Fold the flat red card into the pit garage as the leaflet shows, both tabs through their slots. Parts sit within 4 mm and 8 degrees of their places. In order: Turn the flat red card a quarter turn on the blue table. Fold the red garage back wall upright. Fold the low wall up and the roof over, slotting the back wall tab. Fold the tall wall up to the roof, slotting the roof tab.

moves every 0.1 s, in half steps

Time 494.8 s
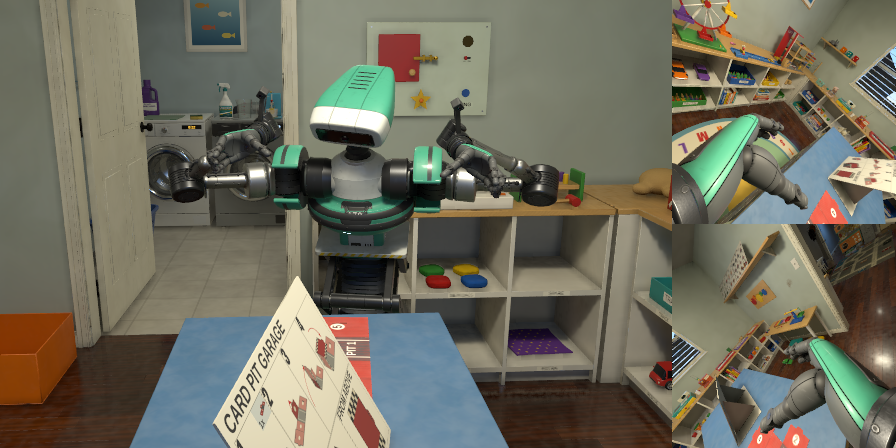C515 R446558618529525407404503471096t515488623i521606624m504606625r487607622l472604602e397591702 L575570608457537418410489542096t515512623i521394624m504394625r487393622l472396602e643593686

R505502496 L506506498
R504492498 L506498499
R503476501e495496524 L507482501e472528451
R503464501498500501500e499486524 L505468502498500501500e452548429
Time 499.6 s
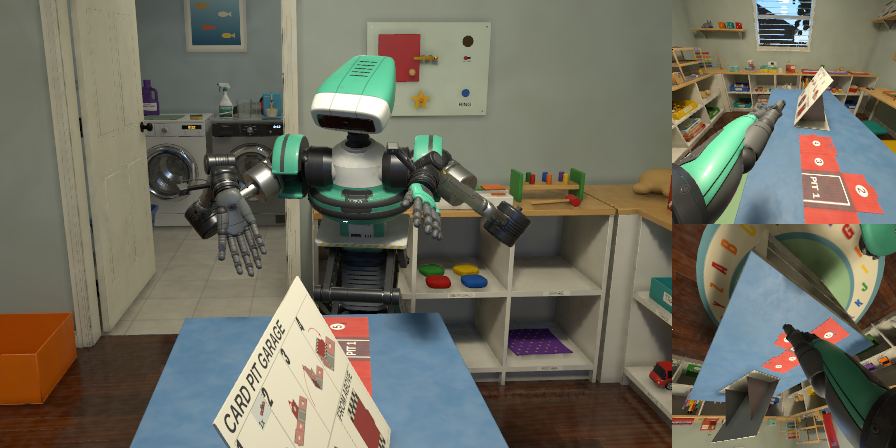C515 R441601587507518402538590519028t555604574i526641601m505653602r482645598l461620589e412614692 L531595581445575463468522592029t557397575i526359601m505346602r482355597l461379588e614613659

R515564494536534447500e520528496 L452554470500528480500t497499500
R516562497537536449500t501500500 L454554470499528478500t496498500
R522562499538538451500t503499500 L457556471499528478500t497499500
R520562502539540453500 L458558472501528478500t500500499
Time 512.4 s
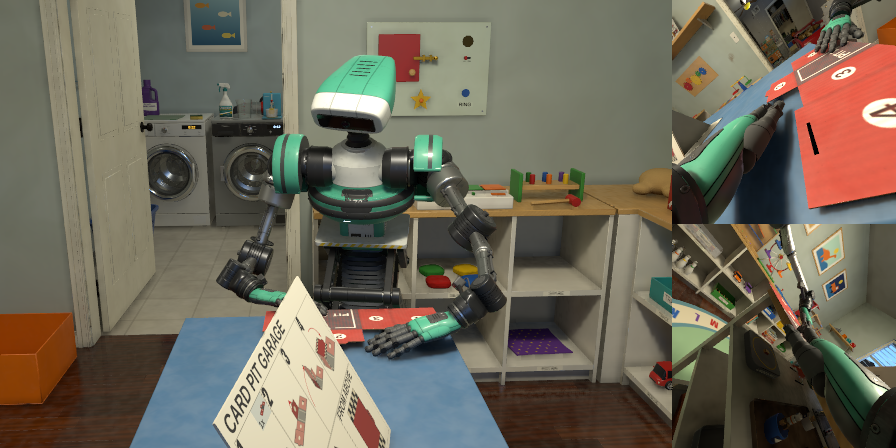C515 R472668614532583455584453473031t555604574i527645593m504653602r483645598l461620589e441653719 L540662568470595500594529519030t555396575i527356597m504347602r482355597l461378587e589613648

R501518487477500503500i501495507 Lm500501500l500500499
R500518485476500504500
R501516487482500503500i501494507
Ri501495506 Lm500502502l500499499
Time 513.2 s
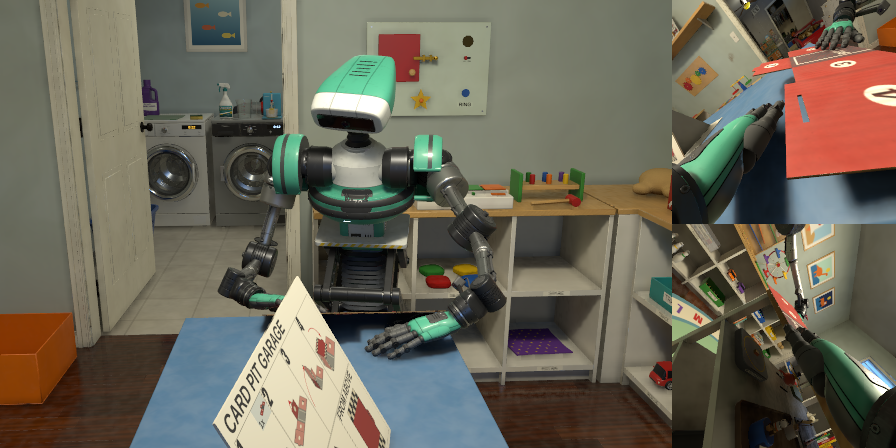C515 R473669612534574441583448482030t555604574i527644596m504654601r483645598l461620589e444655722 L540662568470595500594529519030t555396575i527356597m504347601r482355597l461379588e589613648

L477508492
L459510496
R501514497507502506500 L455510496m500501502
R500512500513502505500 L463510496502500499500
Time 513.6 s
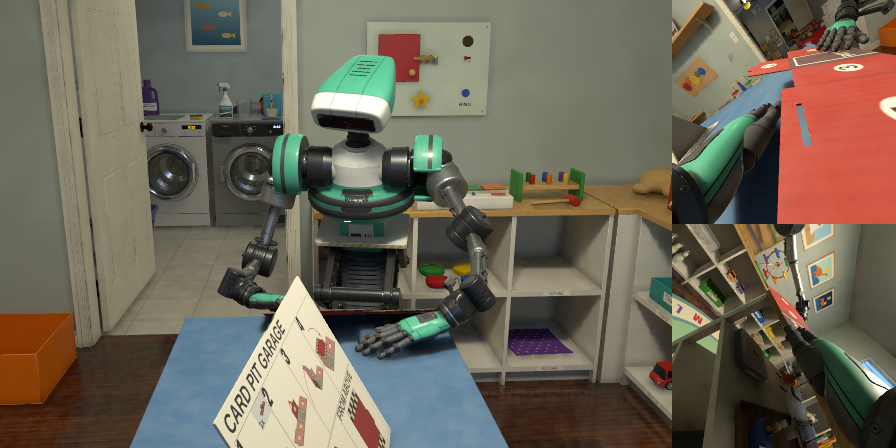C515 R473669612534574442583448482030t555604574i527644597m504654602r483645598l461620588e444655722 L534662568470595500594529520030t555396575i527356597m504346602r482355597l461379588e587614648

R501510506526502504500m502496505 L480510493
R503506512538502503500i502494506e480494493 Lm501500500
R502506514545502503500m502496504e477490488 Lm500501501
R502506514547500504500m501496505r499500499e476488484 L501508493
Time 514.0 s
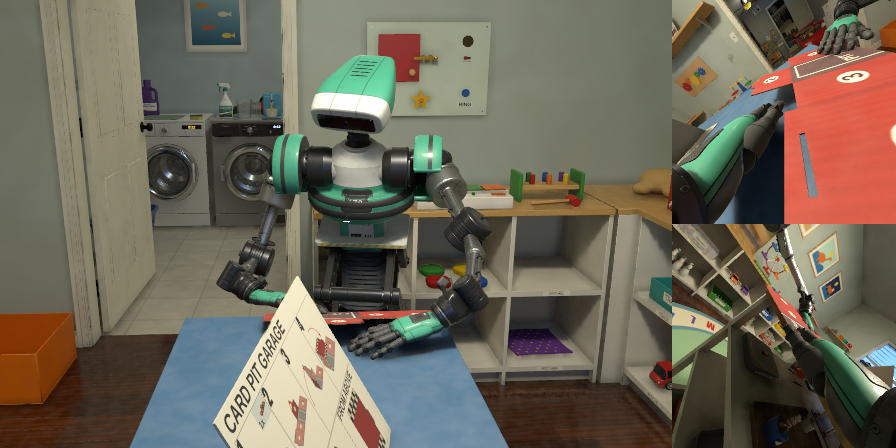C515 R473668615535584458582451471030t555604574i527643597m504654602r483645598l460620588e442654719 L531662568470595500593530520031t555396575i527356597m505345601r482355597l461379588e586615648

R501504513548498506500m501496504 L501506493m500501500l500497496
R501502513548498506500m501497504r500497503 L501504493m500501501
R498502512546496506500m501495505r500500499l500502497 L501502493i500499499m500502502r501501501l500498497
R498506510542496506500i501495505m501496504l500502497 L500494496499504498500
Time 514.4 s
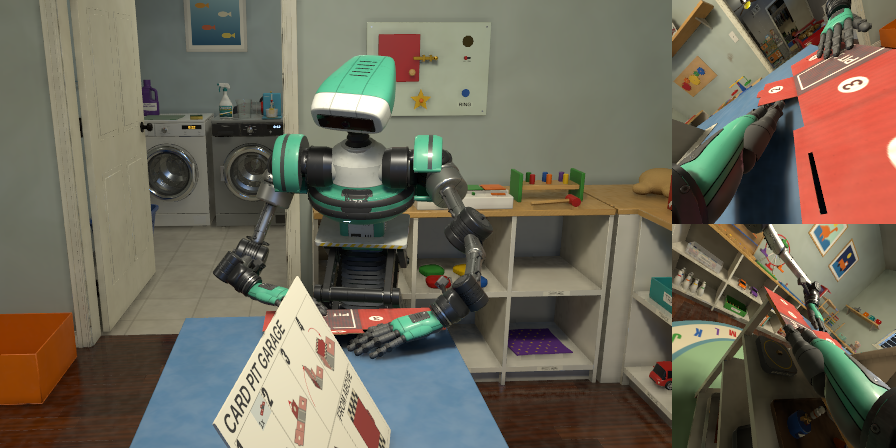C515 R473665619536592483582461459029t555604574i528642599m504654602r483645598l461622587e438650713 L531662569470595501594529520030t555396575i527357597m504346601r482355597l461379588e587615648

Rm501495505r499500499l499502497 L498480501497506497500i500500499m500502502
R501516502516498506500i500497503m501495505l499501497 L496466506497508497500i500501500l499498497
Ri499497503r499496503l499501497 L495462519497506497500i500500499m500499499r499499500e551500513
Ri499498503m501494505r499499500l499501497 L494464531495504498500i500498498e565504520
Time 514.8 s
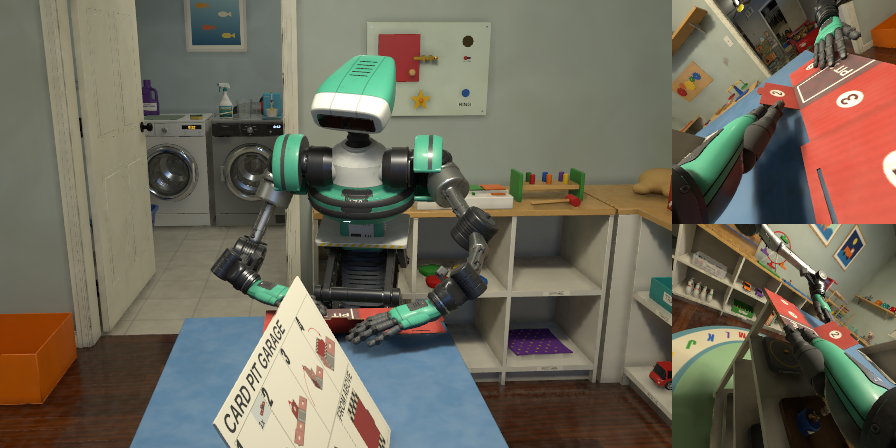C515 R473664620536593492583464457029t555604574i528641599m505654601r483646597l461623586e437649710 L530657570472596500595528516028t555396575i526358598m504348603r483356598l461379588e592614649

Ri499498502r499495503l499501497 L493470551495502498500i500499499
Ri499499502m501494506r499499498l499501496 L492480562497502497500i501499499r500500499
Ri499498502r499498500l499499499 L495498570i501499498r500499498
Ri499498502r499501497l499500497 L494514568500502500500r500500499
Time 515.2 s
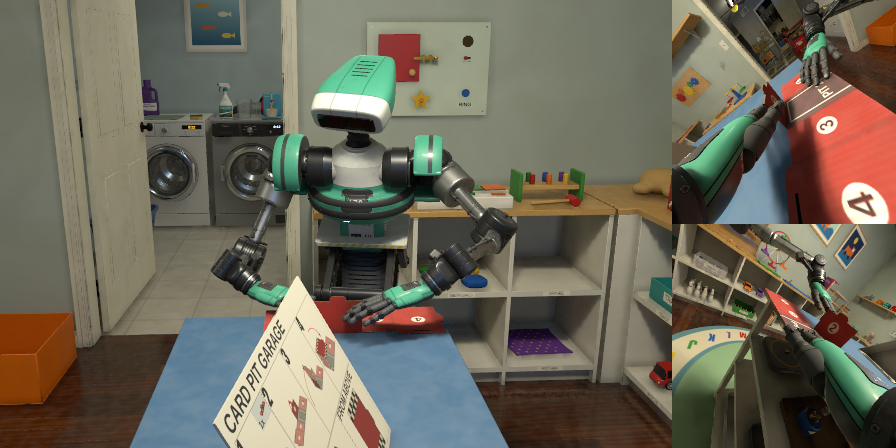C515 R473665620536593492583464457030t555604574i528643598m505654600r482646594l460623583e437649710 L529650581475597496596525514030t555396575i526357597m504347602r482355598l461379588e606617656

Ri498496504m501494507r499498501 L497530560i501499499
Ri499498502r499498502l499500499 L499540548i502498499r500501501
Ri498498502r499498503l500499503 L500550535
Rm500493508r500498503 L499552524i502501502
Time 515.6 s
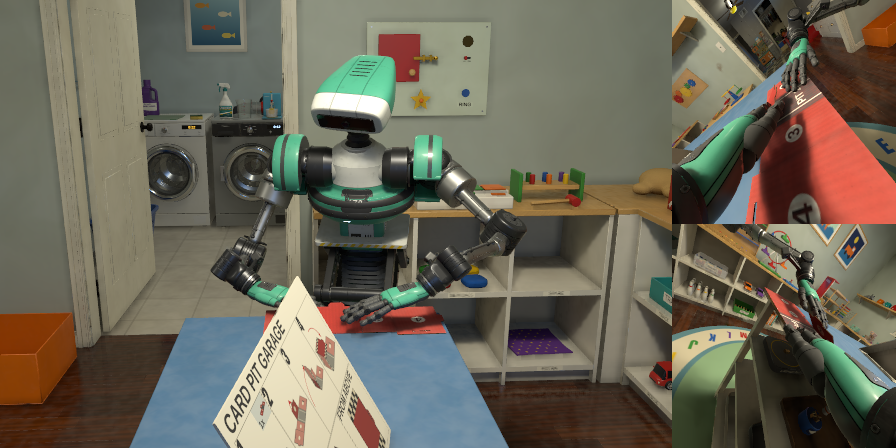C515 R473665620536593493583465457030t555604574i527643597m505655600r482646593l459623582e437649710 L528657594475597496596526514031t555396575i526354594m504347602r482355597l461379588e613621663

Rr500498504l501499503 L501542513i502503503
L502530504i502503503
Rm500492509r500497504 Li501503503
Rr500497504l501499502 Lm502503504
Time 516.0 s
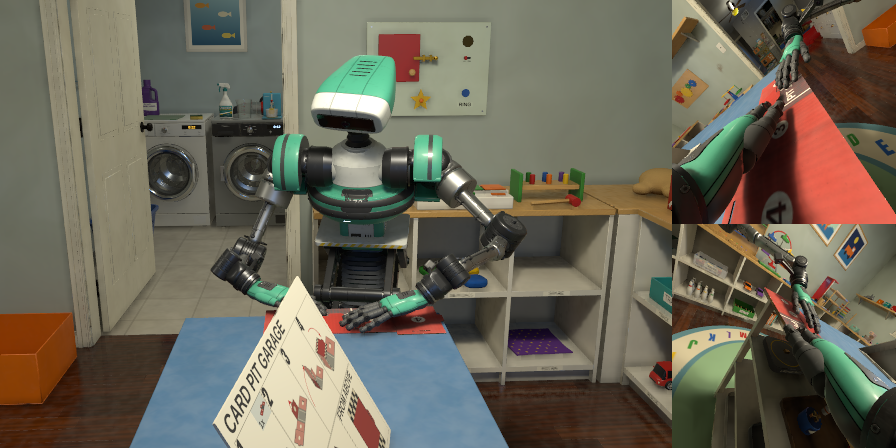C515 R473665620536593493583465457030t555604574i527643597m505654600r482646595l460623584e437649710 L528661596473596496595527514033t555396575i527353593m503344599r482355597l461379588e614623665

Rr500497505
Rm500492509r500497505l501499502 Lm503504505
Ri499499501l501499502 Li501504505
Rr500497503 Li501505506m504505505
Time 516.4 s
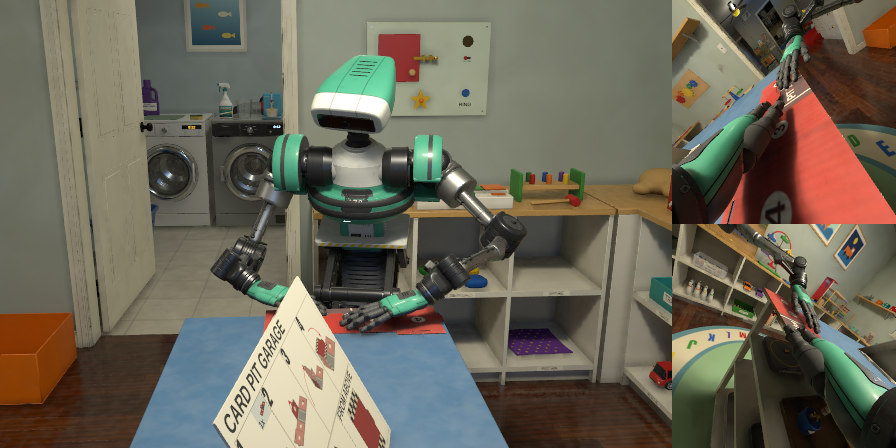C515 R472665620536593492583464457030t555604574i526643598m505654601r482646596l460623585e437649710 L528661596472596496595528514032t555396575i527354593m503344599r482355597l461379588e614623665

Lm504505506
Li502506507m504506507
Ri500500501r501495505l500500501
Li501507508m504506507
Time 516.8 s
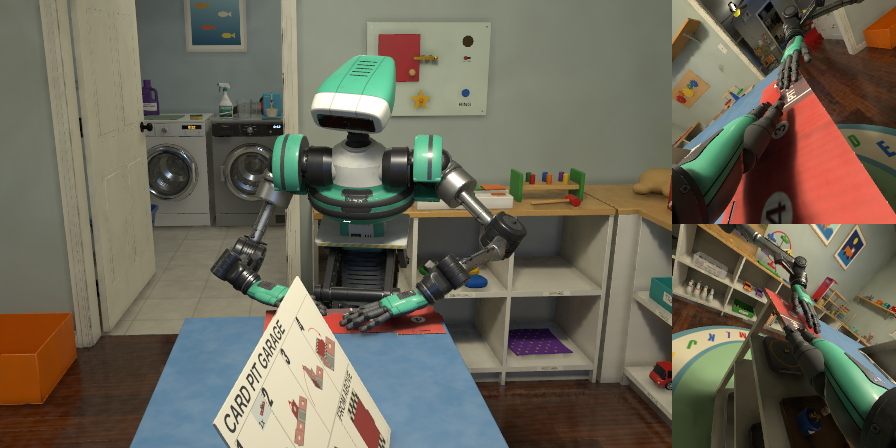C515 R473665620536593492583464457030t555604574i526643597m505654601r482646596l460624585e437649710 L528661596472596496595528514032t555396575i527354594m504345600r482355597l461379588e614623665

Ri500499500m500492508r501495506 L504516498i501507508m504506507
Ri500497503l501498502 Li501508508m504507507
Ri500496504l500499501 Li501508509
Ri501501498m500492508 Lm504507507
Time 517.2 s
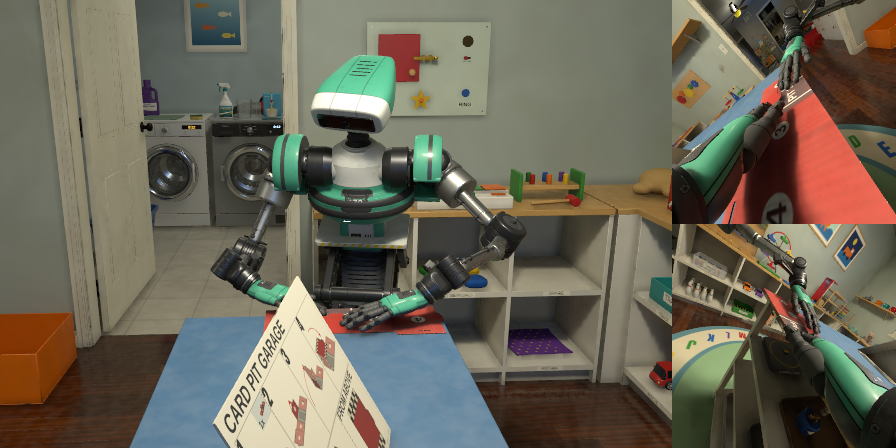C515 R473664620536593492583464457028t555604574i526641600m505653603r482645597l461622587e437649710 L528661596472596496595528514031t555396575i527355595m504346601r482355597l461379588e614623665

Ri501502497r500495505 L504518498
Ri501502496l500501499 L503514497i501508509
Ri501502496m499493507 L503502492m504507507e500484489
Ri501502496l500501498 L504488485
Ri501501495m499493507 L507472475m503506507
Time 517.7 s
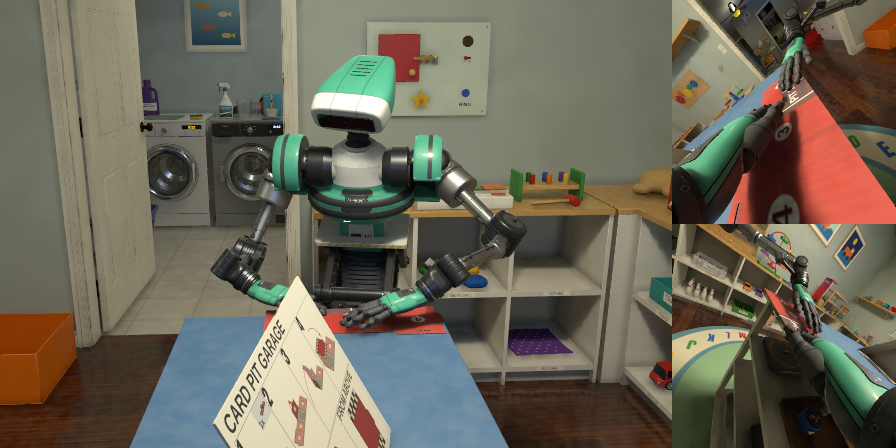C515 R473664620536593492583464457029t555604574i526642599m505653602r482645597l461623586e437649710 L528660595472596496595528514028t555396575i528358599m506349604r482355597l461379588e614621664

Ri501502495l500500498 L505462465500500496500i499506506m501505505
Rr501495506l499500498 L502462454499494498500i498504503m498497497
Ri500501500l499500498 L498476449499488498500m497494494
Rl499501497 L490496450500484500500i499498498m497493493
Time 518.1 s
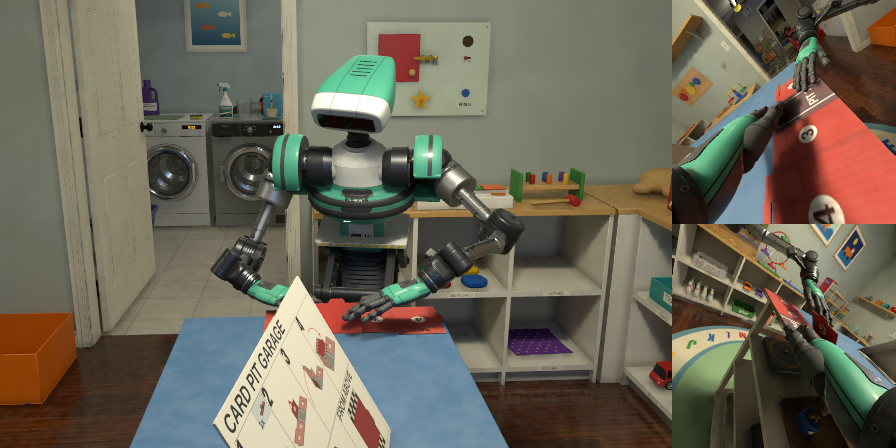C515 R473664620536593492583464457030t555604574i527644594m504653602r482645597l460622586e437649710 L528652588474597495595526517024t555396575i526365606m506350606r482355597l461379588e610618660

Rl499502496 L485510454500484500500i500493493
Rl499502495 L485510459500488500500i500492492
Rl499503494 L489504463
Rl499503494 L493500473
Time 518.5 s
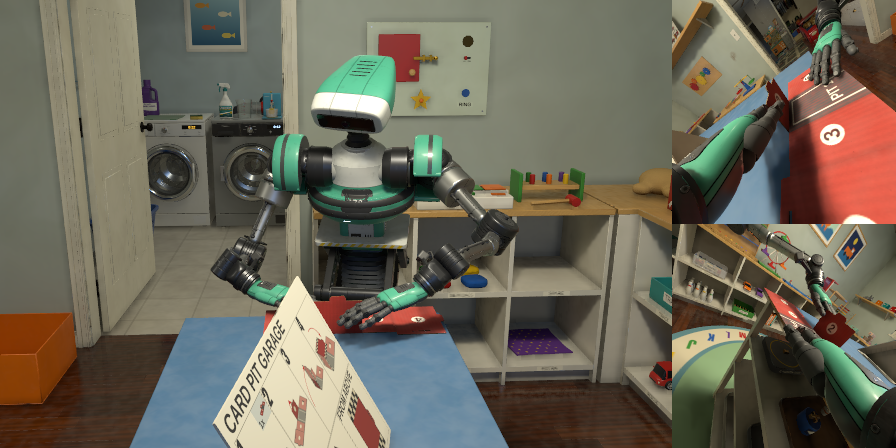C515 R473665620536593492583464457030t555604574i527644596m504653602r482646597l460623585e437649710 L526652581475597493593526525029t555396575i526358598m504347602r482355597l460379588e605618656

Rm499493508l499503494 L497502482
Rl500501498
Rl500500499
hold
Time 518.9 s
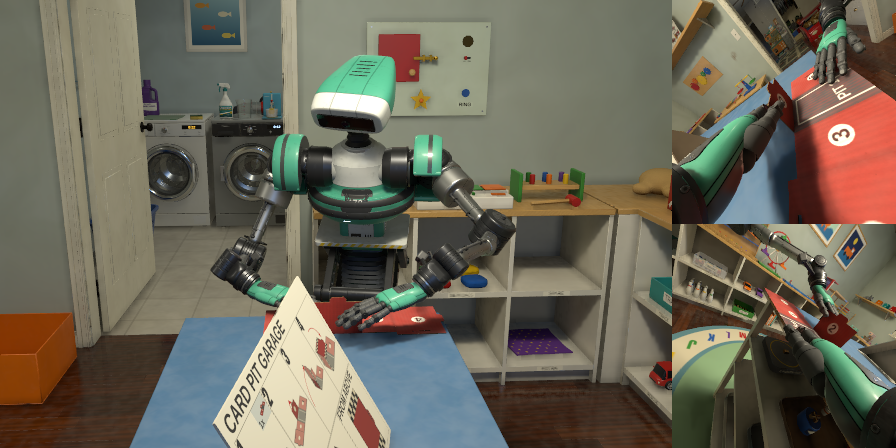C515 R473665620536593492583464457030t555604574i527644596m505654601r482646596l460624584e437649710 L525651578475597493593526525030t555396575i526357597m504347602r482355597l460379588e603618655

Rr501494506l500501499
Rl500499500
Rr501493507l501497503 L502506495
Rl500499501 L504506494
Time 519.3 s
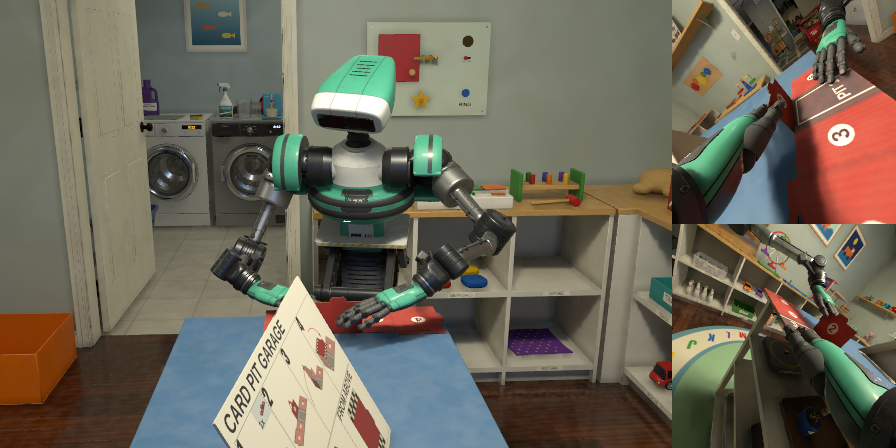C515 R473665620536593492583464457030t555604574i527644596m505654602r482645597l460623585e437649710 L525651579475597493593526525030t555396575i526357597m504347602r482355597l460379588e604618655

Rm499493507 L505506491502498499500
L505506491
Rm499493507 L503506492
Rl500500499
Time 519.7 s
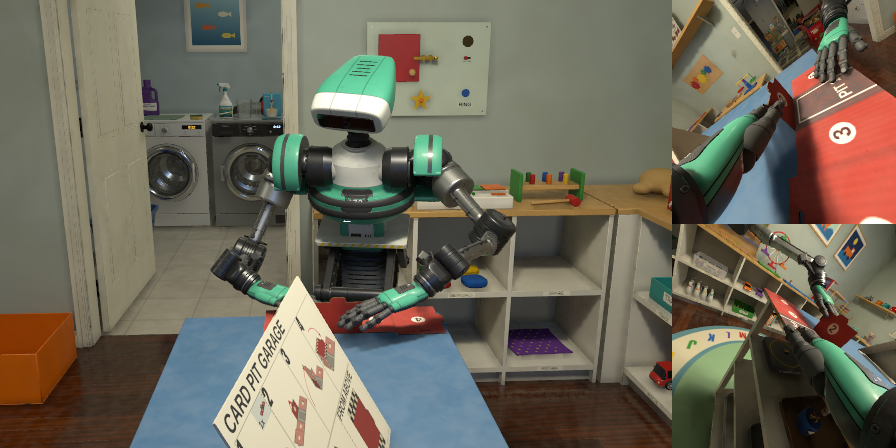C515 R473665620536593492583464457030t555604574i527644596m505654602r482645597l460623585e437649710 L525651578475597493593526526030t555396575i526357597m504347602r482355597l460379588e604618655

Rm499492508r500493508 L502506495
Rl500499500
Rl500500501
Rr501492508 L501506497
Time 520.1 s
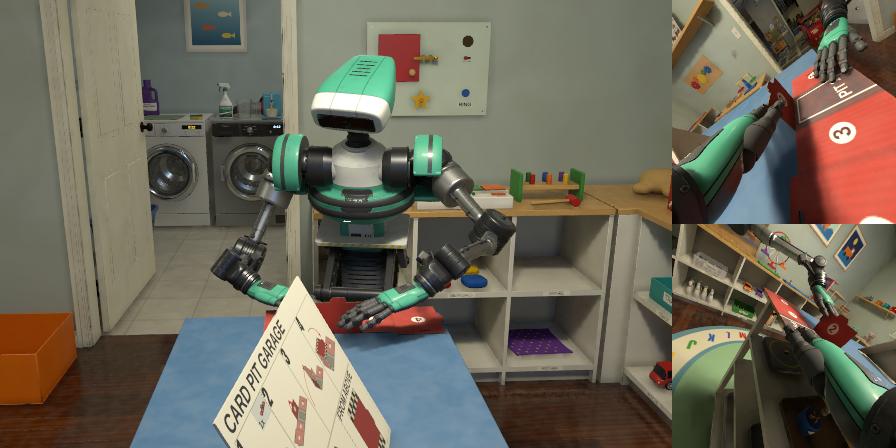C515 R473665620536593492583464457030t555604574i527644596m504653602r482645597l460623585e437649710 L526651578475597493593526526030t555396575i526357597m504347602r482355597l460379588e604618655

L501506502
L501506506
Rl500500499 L501506506
L502508506
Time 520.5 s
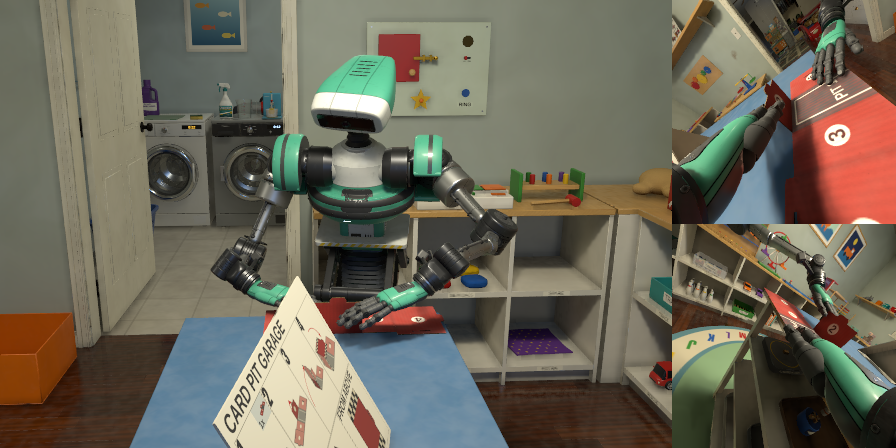C515 R473664620536593492583464457030t555604574i527644596m504653602r482645597l460623585e437649710 L525651580475597493593526526030t555396575i526357597m504347602r482355597l460379588e605618656

Rl500499500
hold
Rl500500501
hold
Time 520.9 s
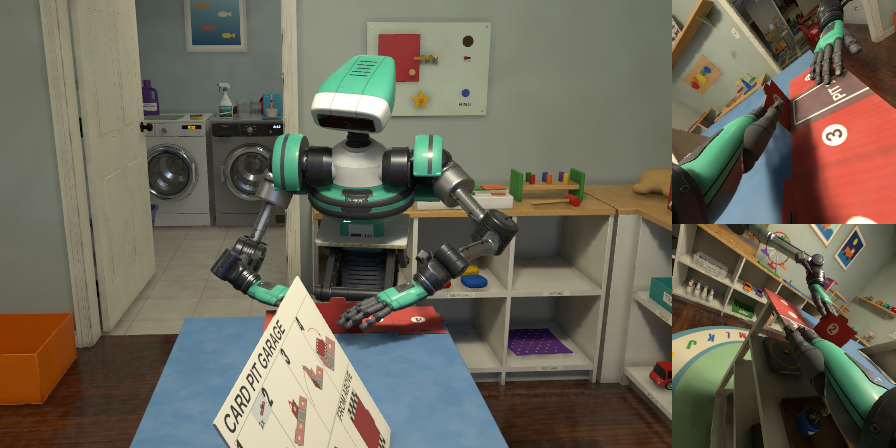C515 R473665620536593492583464457030t555604574i527644596m504653602r482645597l460623585e437649710 L526652580475597493593526526030t555396575i526357597m504347602r482355597l460379588e606618657

Rr501492508
L505504491
L512504486
Rl500501499 L535506485
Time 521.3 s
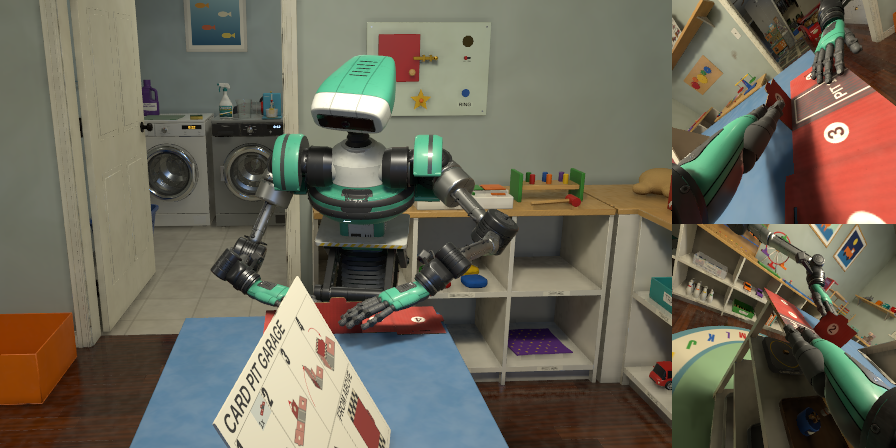C515 R473664620536593492583464457030t555604574i527644596m504653602r482645597l460623585e437649710 L526651580475597493593526526030t555396575i526357597m504347602r482355597l460379588e605618656

L563506490e533490512
L583506501e554488525
Rm498493508r501492509l500500499 L588506517
R501518502 L577510548501498502500
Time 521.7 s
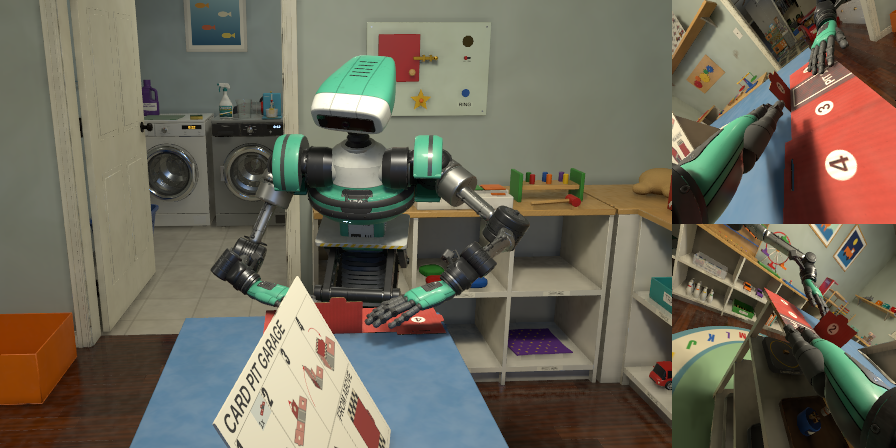C515 R473665620536593492583464457030t555604574i527644596m504654602r482645597l460623585e437649710 L542651582475597493593526526030t555396575i526357597m504347602r482355597l460379588e614617661

R502518504509500507500 L564512579503496501500
R501518506511500506500l500500499 L555512603502494499500
R501520506m499494507r501493508 L549510610
R501520508511498504500r501492508 L546512613503496501500e587430591
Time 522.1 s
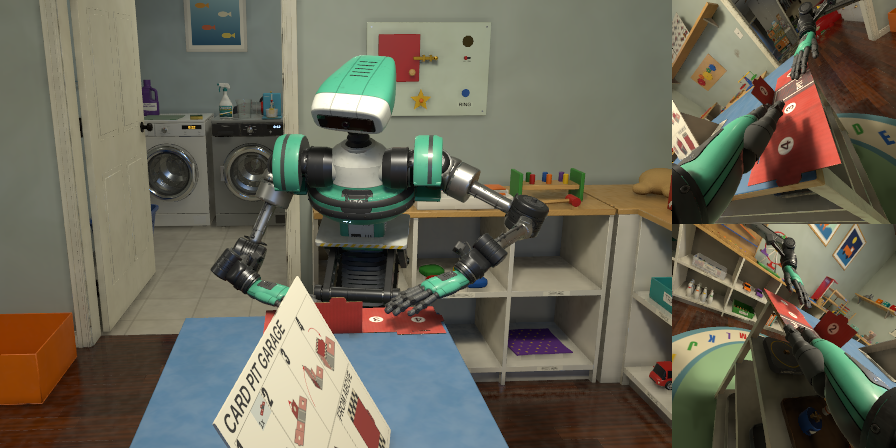C515 R473664621537593493582464456030t555604574i527644596m503654602r481646597l460623586e437649710 L553653602476597491592526529030t555396575i526357597m504347602r482355597l460379588e632613677

R501520508m500492508r502491509 L542514615503496501500
R501518508511498506500m501489511r503490510l500501499 L541516615503494501500
R501520506m501490510r503492508l500501498 L539518616503494501500
R500520504m501493507r503492508 L539520616
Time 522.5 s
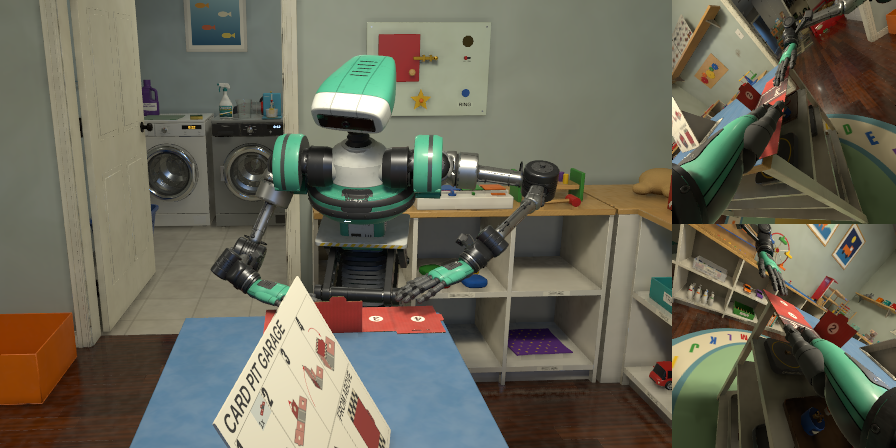C515 R473664622537593494582464456030t555604574i527644596m503653603r481645597l460623585e437649711 L559654623476597490591526532030t555396575i526357597m504347602r482355597l460379588e645592694

Rl500500498 L538522614503496501500
Rm501493506r503491509l500500498 L532530591503494501500
Rm501494506l500501497 L525540559
Rm502494506r504491509l500501496 L514562529
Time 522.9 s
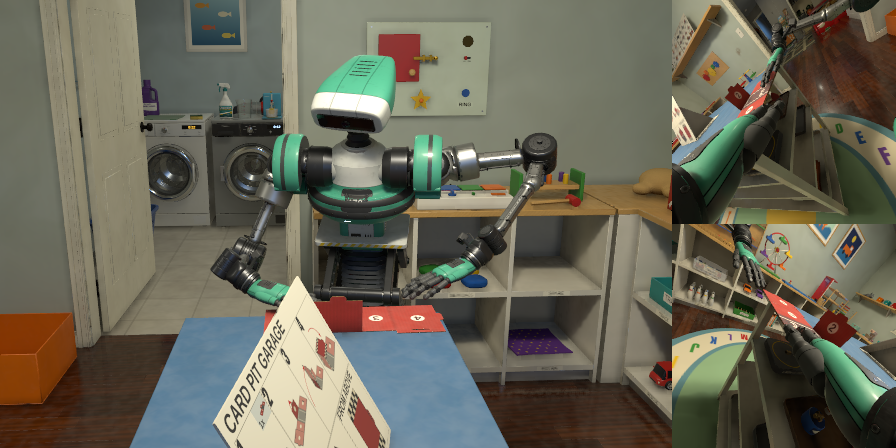C515 R473664622537593494582464455030t555604574i527644596m504653602r482645597l460623585e437649711 L565661643476596490590526535030t555396575i526357597m504347602r482355597l460379588e646575703

Rr503491509l499502495 L509580507
Rl499503494 L507570480
Rr503490510l500499501 L506542454
Rr502490511l500498504 L508512447
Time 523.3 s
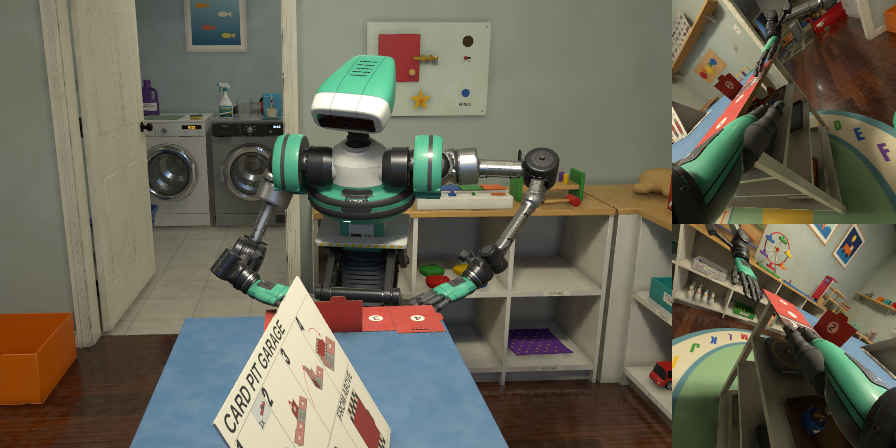C515 R473664622537593495582464455030t555604574i527644596m505654601r483646596l460625581e437649711 L565671638475596490590526535030t555396575i526357597m504347602r482355597l460379588e646584699

Rm500493507l501496506 L512494456
Rm500493508r502489511l500498503 L513470470
Rl500499501 L514446483
Rl500499501 L510438483
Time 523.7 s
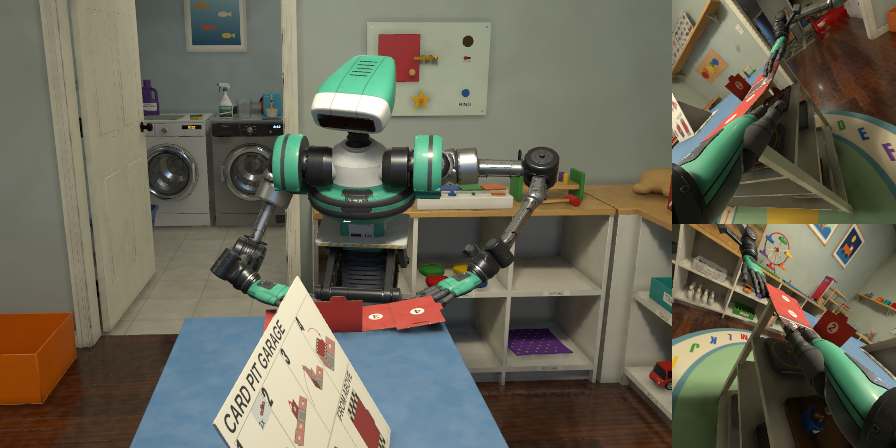C515 R473664622537593495582464455030t555604574i527644596m505653602r483645597l460623584e437649711 L567663633476597490590526535030t555396575i526357597m504347602r482355597l460379588e646584699

Rr502489511l500499502 L506442473
Rm500493507 L496438471502502499500
Rr502489511 L488422472502504499500r500500501
L469410478500506500500r501500500
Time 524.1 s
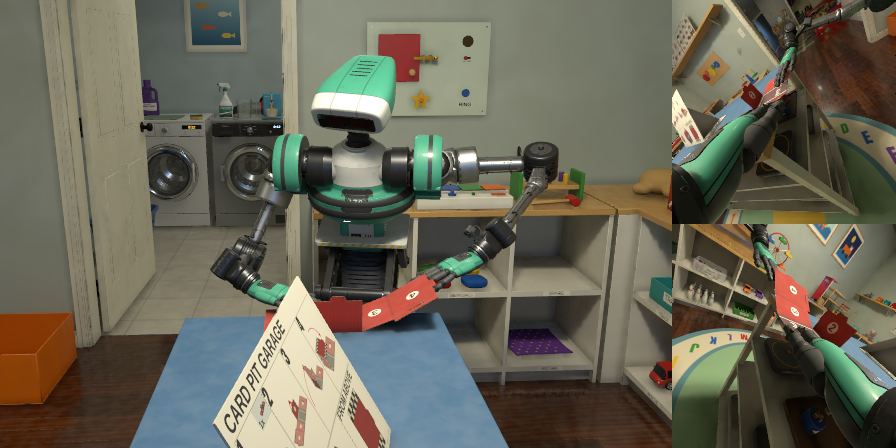C515 R473664622537593494582464455030t555604574i527644596m505653602r483645597l460623585e437649711 L565648628476597491591525534030t555396575i526357597m504347602r482355597l460379588e646580700

Rl501500500 L453410481500508500500
L433418481501510502500
Rm499494506 L420428476501508502500r500499500l500501500
Rl500499501 L408446468501508502500e468614425
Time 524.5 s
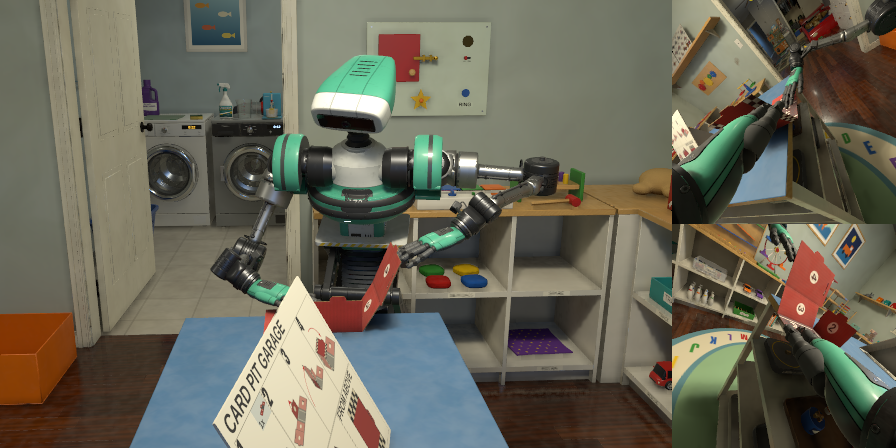C515 R473664622537593494582464455030t555604574i527644596m504653602r483645597l461624584e437649711 L551632625475597492592526528029t555396575i526357597m504347603r483355597l461380589e645588694

L402464459500506500500m500499499
L403484450500508500500r499500500l499496495
Rr502488511l500498502 L409498445500506500500m500499499r499499499
L423514446498506501500
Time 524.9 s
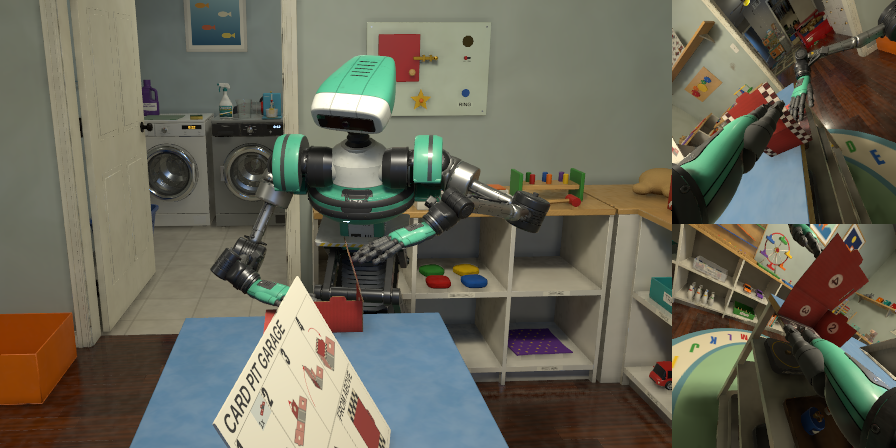C515 R473664622537593494582464456030t555604574i527644596m504653602r482645597l460623585e437649711 L532628615475597494594525524030t555396575i526357597m505346602r482354597l461380588e632609675

L435530450498504501500m500499499r500499499
Rr502488512 L451542456m500499499r500499499
Rm500494506 L461546465m499500500
L475544476m499501500
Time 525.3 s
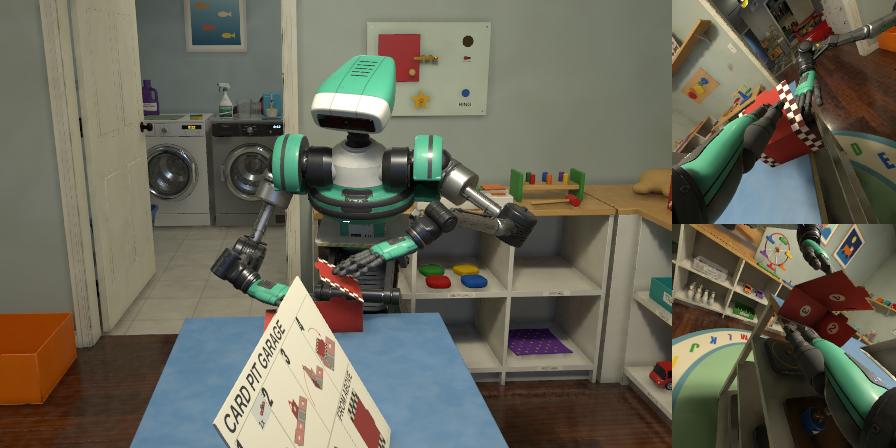C515 R473664622537593494582464456029t555604574i527644596m504653602r482645597l460623585e437649711 L522635608475597494594526523030t555396575i526357597m505345601r482353596l460379588e621616666

L483542486
L490536491
Rm500494507 L493530494
L496520495m499501501
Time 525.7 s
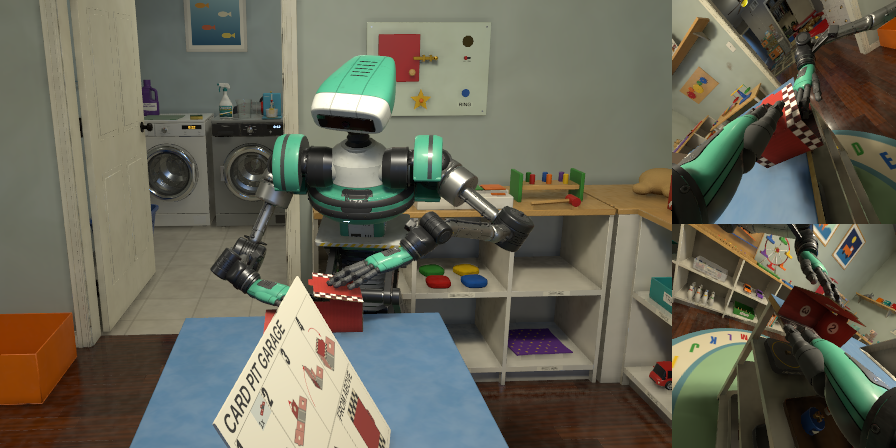C515 R473664622537593494582464456030t555604574i527644596m504653602r482645597l460623585e436649711 L520640607475597494594526523030t555396575i526357597m504346600r482353595l460379588e618619666

Rm500495506 L500512496
Lm500501502
Lm500501502
Rm500495505
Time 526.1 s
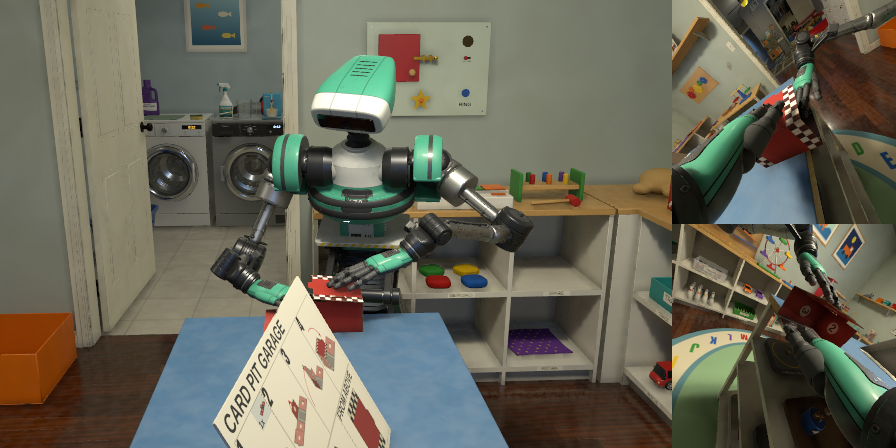C515 R473664622537593494582464456030t555604574i527644596m504653602r482645597l460623585e436649711 L520641607475597493594526523030t555396575i526357597m504346601r482353595l460379588e618619666

hold
L501510497
L502516499501500502500
L504524498500500504500m500502502
R501514502l500499501 L504526498500498504500
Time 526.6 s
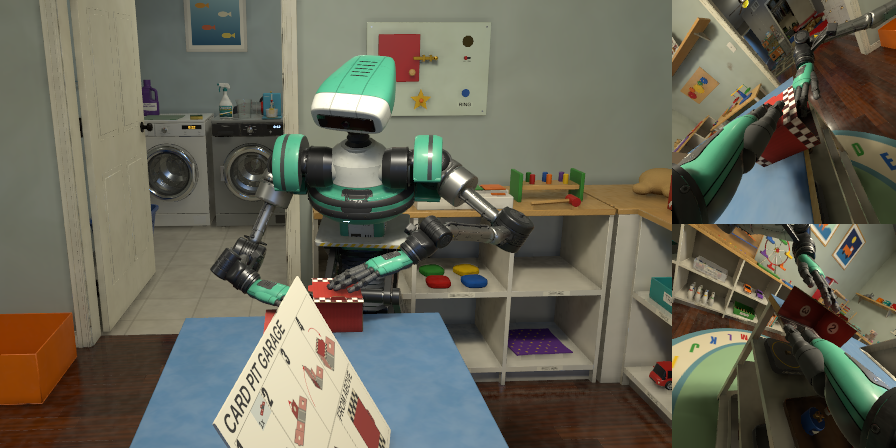C515 R473664622537593494582464456030t555604574i527644596m504653602r482645597l460623585e436649711 L520642607473596493593528523030t555396575i526357597m504346601r482353595l460379588e619620667

R499504503 L504526500
R495490504 L504520498501500502500
R487480510m501496504
R471480519504496505500m501498502l500501499 Li501502502r500502502
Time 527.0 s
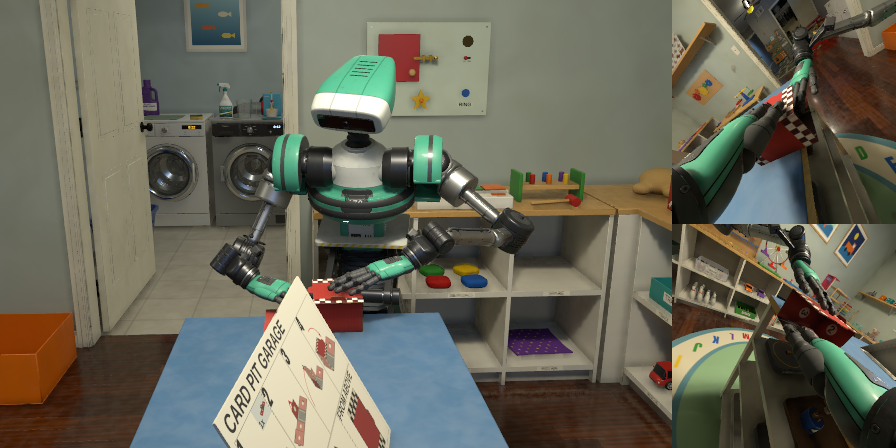C515 R472661623536593496583466455027t555604574i527644596m504649607r484639604l460622586e435649711 L520644607470595492592531523032t555396575i526355595m504344599r482353595l460379587e620621669

R452486529501492506500m500503497r501492506 Lm501504505l500498497
R430494541496486511500m500505495r500497503e462488534 Li501502503r501501501
R418498546492480512500r500499501e459486537 Li501502503m501505506r501502502l500498496
R417504544490476513500r499506495 Li501503503m501506507r501503503l499498496
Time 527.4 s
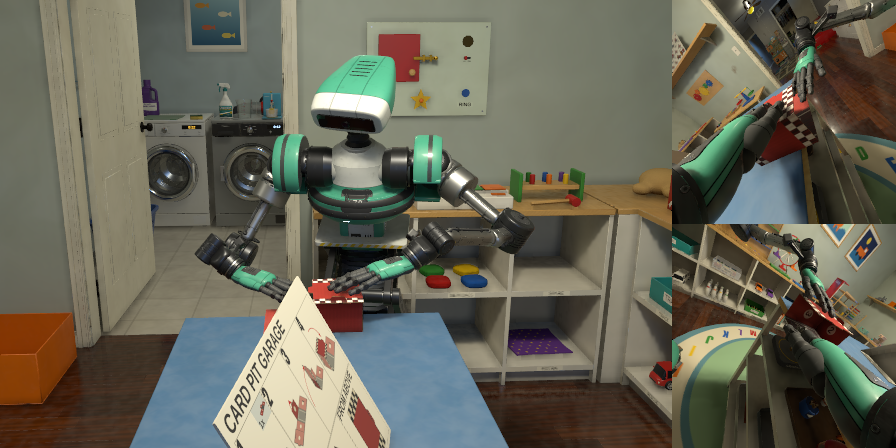C515 R459659631531595496588470464030t555604574i527644596m505653603r484633610l460623585e429646715 L520644607470595492592531523032t555396575i527355596m504344599r482354596l461379587e620621669

R426512536490478513500r499509492 Li501503503m501506507l500500499
R449532524493484509500r499508492 L504512498m501506507r500503503
R472550512498490505500r499507492 Lm501506507r500503503l500501500
R490558498 Lm501507507r500503503l499497496
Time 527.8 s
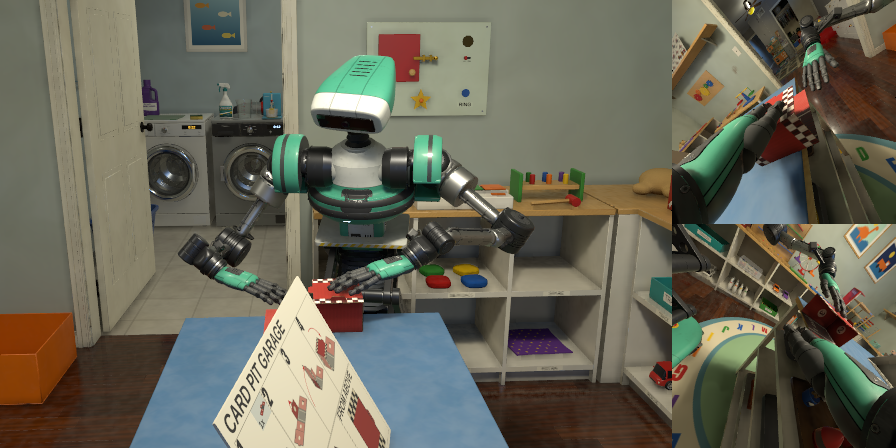C515 R447664637525596493593474476030t555604574i527644596m505653602r483642600l460623585e424644720 L520644607470595492592531523031t555396575i527356596m504345600r483355597l461380589e620621669

R498556486501498502500r499503497 Li500502503m501507507r500503504l499497495
R504544468 Lm501507507r500503504l499496494
R503526455 Lm501507508l499497496
R501498452e506492463 Li500501501r500502503l500501500
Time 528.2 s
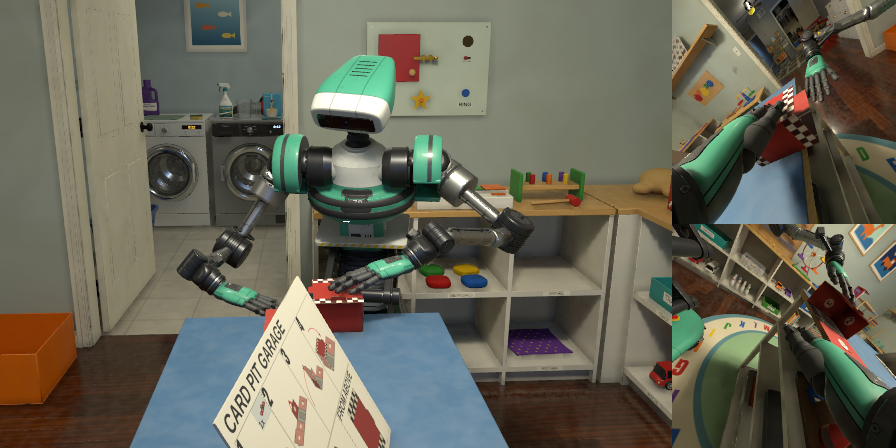C515 R447671633525597494594474477030t555604574i527644596m505653602r482645597l460623585e425644716 L520644607470595492592532523030t555396575i527356597m504346601r482355598l460379587e620621669

R497476458500498500500e500488465
R496458469e494486472 Lm501507508r500502502
R494456476500498500500 Li501502501r500504504l499496495
R499460472501498502500 Lr500504503
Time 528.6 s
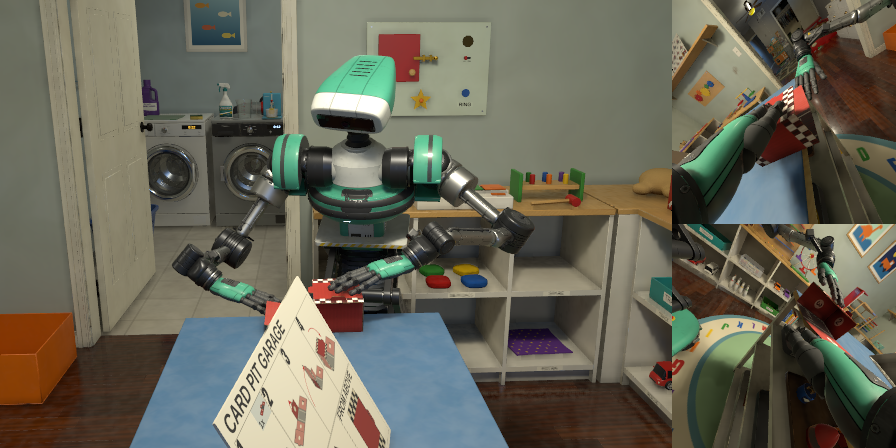C515 R446666627525597494594474478030t555604574i527644596m505653602r482645598l461623585e425642708 L520644607469595492592532523030t555396575i527356597m504346601r482355598l461381590e620621669

R505466465501496502500 Li500502502r500502502l499496494
R511466460500492500500 Li500503503m501506507r500502501l500498497
R515464454500490500500 Lr500502502l500501500
R521466452500486500500m499501499 Lm501505506
